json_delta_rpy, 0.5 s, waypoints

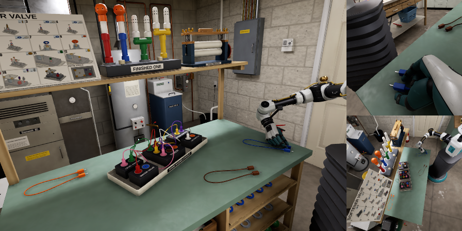R 220 -356 16, -66 27 -70, 38 92 0, 16, tips 15 25 124, 15 68 126, 7 44 74, -10 40 66, -22 40 59. Base. Camera 585 697 547, 22 -92 -32, -98 -21 -6

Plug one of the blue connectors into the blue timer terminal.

{"arm": {"position": {"x": -1.2, "y": 0.6, "z": -1.6}, "grip": 0.09, "thumb": {"thumb_x": 0.0, "thumb_y": 5.0, "thumb_z": 0.0}, "index": {"index_x": 0.0, "index_y": -5.1, "index_z": 0.0}, "middle": {"middle_x": -0.3, "middle_y": 0.2, "middle_z": -0.4}, "little": {"little_x": 0.2, "little_y": 0.0, "little_z": 0.1}}}
